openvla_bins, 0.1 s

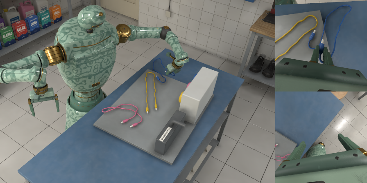R -468 102 1488, 2 87 50, -96 16 -23, 110. L 216 -130 2018, -31 39 87, 83 -34 45, 14. Base. Camera 2057, 4 -75 -65

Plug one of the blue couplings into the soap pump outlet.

128 128 128 128 128 128 255 125 129 127 129 116 118 1 128 128 128
